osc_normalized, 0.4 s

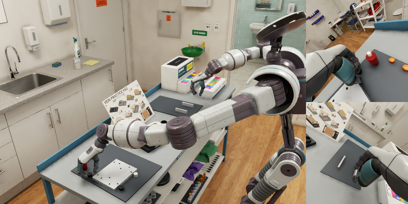R 599 -280 164, 0 1 -100, 100 -5 0, 24, tips 21 35 153, 30 80 155, 6 80 154. L 806 695 39, 0 0 -100, -41 -91 0, 36, tips 21 -30 153, 34 -86 154, 9 -87 154. Base. Camera -115 1495 1023, 48 -76 -44, -85 -52 -3

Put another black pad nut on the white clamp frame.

[0.000, 0.000, 0.000, 0.000, 0.000, 0.000, 0.58, 0.000, 0.000, 0.000, 0.000, 0.000, 0.000, 0.000, 0.000, 0.000, 0.003, -0.002, -0.041, 0.000, 0.000, 0.000, 0.39, 0.000, 0.000, 0.000, 0.000, 0.000, 0.000, 0.000, 0.000, 0.000, 0.000, 0.000, 0.000]
